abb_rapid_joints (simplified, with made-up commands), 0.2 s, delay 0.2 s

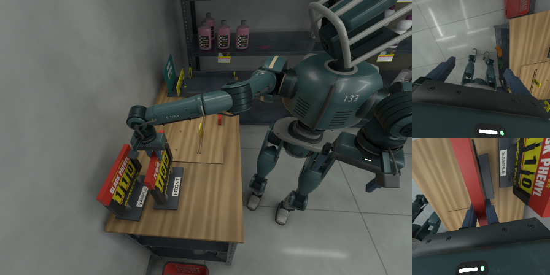R joints 111 -1 112 64 61 81 97, 521 -485 264, 0 0 -100, 45 -89 0, 19. L joints 128 26 -99 93 -55 97 -113, 409 79 419, 0 0 -100, 0 -100 0, 110. Torso joints 480. Base. Camera 772 -80 863, -54 -36 -76, -50 87 -5
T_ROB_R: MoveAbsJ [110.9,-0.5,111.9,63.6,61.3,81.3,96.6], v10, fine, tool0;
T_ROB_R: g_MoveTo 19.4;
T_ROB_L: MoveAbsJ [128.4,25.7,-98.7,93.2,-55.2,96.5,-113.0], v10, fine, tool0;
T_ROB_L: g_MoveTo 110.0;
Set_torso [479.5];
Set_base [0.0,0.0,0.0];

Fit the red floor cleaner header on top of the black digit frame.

T_ROB_R: MoveAbsJ [110.7,-0.7,112.1,64.1,61.5,80.9,96.3], v10, fine, tool0;
T_ROB_R: g_MoveTo 0.0;
Set_base [0.1,0.1,0.0];
